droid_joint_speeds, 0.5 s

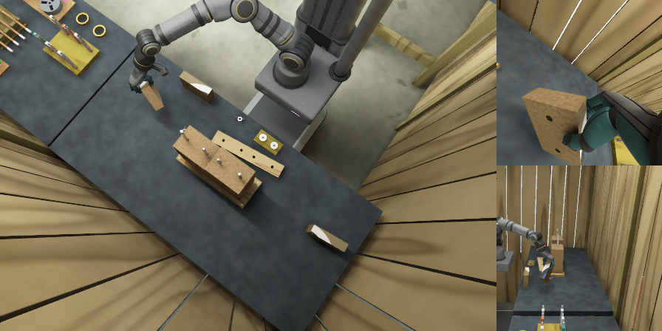R joints 78 45 52 71 -30 49 -10, 476 -376 177, -10 4 -99, 93 -36 -10, 28, tips 13 17 104, 18 57 105, 4 57 105. Torso joints 495. Base. Camera 665 227 1296, -16 -11 -98, -60 80 0

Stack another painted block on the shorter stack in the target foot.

[0.11, -0.34, 0.07, -0.02, 0.69, 0.66, 0.95, 0.83, 0.000, 0.000, 0.000, 0.000, 0.000, 0.000, 0.000, 0.000, 0.000, 0.000, 0.000, 0.000, 0.000]
